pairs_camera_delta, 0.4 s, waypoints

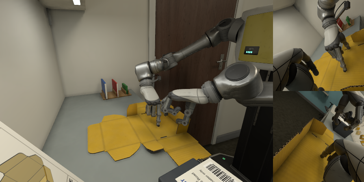R 78 124 652, -1 95 30, 27 30 -92, 75, tips 9 -12 132, 16 112 134, 7 47 80, -11 43 71. L 123 97 484, -31 87 40, 81 46 -37, 18, tips 16 -27 122, 18 -75 123, 7 -47 80, -11 -43 71. Base. Camera 343, -2 -95 -32

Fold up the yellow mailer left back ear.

R: position x=+2 y=+11 z=+8 rotation rx=+0.0 ry=+0.6 rz=-0.6 grip=-15 thumb thumb_x=+1 thumb_y=+6 thumb_z=+2 index index_x=+1 index_y=-14 index_z=+4 middle middle_x=+0 middle_y=+0 middle_z=+1 ring ring_x=+0 ring_y=+0 ring_z=+0 | L: position x=-25 y=+27 z=-22 rotation rx=-1.6 ry=+13.1 rz=+7.6 grip=+5 thumb thumb_x=-1 thumb_y=+4 thumb_z=+0 index index_x=-1 index_y=-3 index_z=+0 middle middle_x=+0 middle_y=+0 middle_z=+0 ring ring_x=+0 ring_y=+0 ring_z=+0 | base forward=+0 left=+0 turn_left=+0.0
